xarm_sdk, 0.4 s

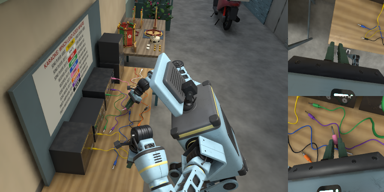R 515 -310 860, 52 34 -78, 54 -84 -1, 13. L 405 326 1058, 24 0 -97, 1 -100 0, 12. Base. Camera 312 960 1934, 5 -80 -60, -99 -10 4
right.set_servo_cartesian([515.3, -309.8, 859.6, -179.3, -38.4, 32.1])
right.set_gripper_position(97)
left.set_servo_cartesian([405.3, 326.0, 1058.2, 180.0, -13.6, 0.3])
left.set_gripper_position(89)
base.move(0.0, 0.0, 0.0)

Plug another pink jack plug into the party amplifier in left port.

right.set_servo_cartesian([515.2, -390.0, 863.8, -179.2, -38.5, 15.1])
right.set_gripper_position(0)
left.set_servo_cartesian([405.6, 325.9, 1057.9, 180.0, -13.6, 0.3])
base.move(0.1, 0.0, 0.0)
